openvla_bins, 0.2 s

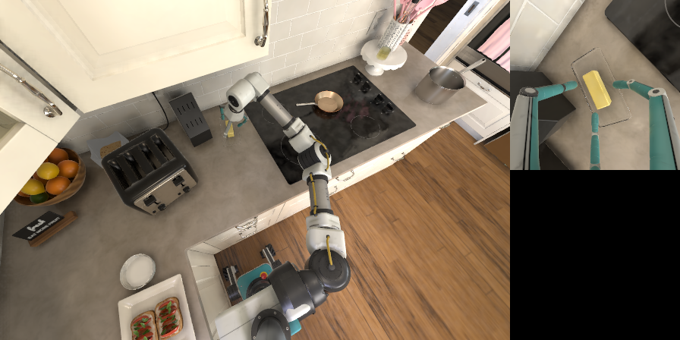R -126 -216 955, -26 16 95, 63 78 4, 81, tips 0 -47 199, 41 24 199, -41 23 199. Base. Camera 821, 0 -44 -90

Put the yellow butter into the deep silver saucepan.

125 129 137 128 128 128 110 128 130 128 126 127 128 130 127 128 128 128 128
